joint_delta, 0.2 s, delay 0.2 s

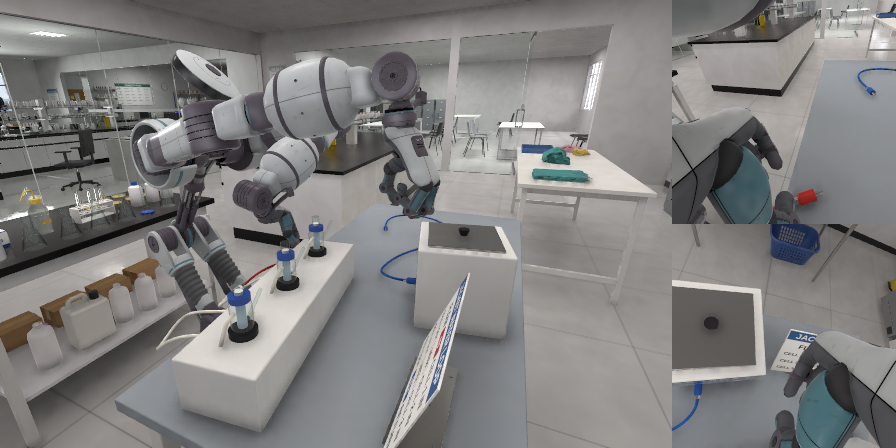R joints 134 21 -93 34 -89 94 -147, 959 -257 1145, -45 16 -88, 83 -29 -48, 9, tips 24 37 133, 26 79 136, 9 54 93. L joints 134 -2 -114 101 -69 107 53, 551 -77 921, 35 26 -90, 61 -80 1, 18, tips 24 -31 133, 25 -86 135, 9 -54 93. Torso joints 395. Base. Camera 1211 -928 1360, -49 81 -33, 86 51 -2

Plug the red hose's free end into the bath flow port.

R500499500497500500499501t500500500i500500500m500500500 L486509484487483495484492t500496500i501505499m500500499 B500500500
